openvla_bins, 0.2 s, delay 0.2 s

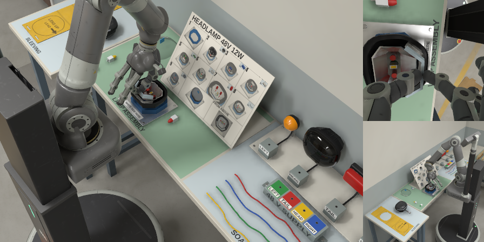R -151 -116 1676, -21 73 64, -77 28 -58, 0, tips 0 -15 175, 30 96 176, 0 8 177, -30 95 176. Camera 1322, 1 -64 -77

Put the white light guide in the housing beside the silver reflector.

128 130 129 128 128 128 0 128 128 128 128 128 128 128 128 128 128 128 128
